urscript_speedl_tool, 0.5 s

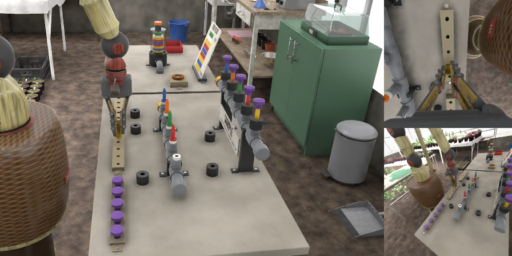R -214 630 1195, 0 100 0, -99 0 -15, 10. Camera 697, 2 46 89, 100 -4 0

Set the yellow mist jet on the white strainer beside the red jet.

speedl(in_tool([0.132, -0.095, -0.074, 0.00, 0.00, 0.00]), a=5)
rq_move(243)
